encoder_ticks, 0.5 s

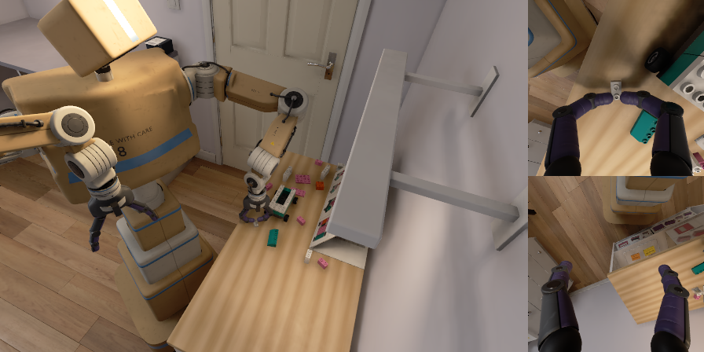R joints 126 15 -100 124 -70 27 111, 283 -122 1043, 0 0 -100, 0 100 0, 126, tips 0 -74 146, 0 74 147. L joints 87 38 -118 111 -62 -14 41, 316 274 794, -1 0 -100, 49 87 0, 8, tips 0 14 129, 0 -11 129. Torso joints 515. Base. Camera 811 -146 1660, -53 48 -70, 63 77 5
3480,2217,911,3459,1253,2359,3313,126,0,-74,146,0,74,147,3035,2482,700,3313,1343,1891,2516,8,0,14,129,0,-11,129,515,0,0,2048

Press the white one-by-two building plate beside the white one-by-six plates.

3480,2216,911,3459,1253,2359,3312,126,0,-74,146,0,74,147,3015,2482,697,3295,1363,1878,2499,0,0,9,128,0,-6,128,515,0,0,2048
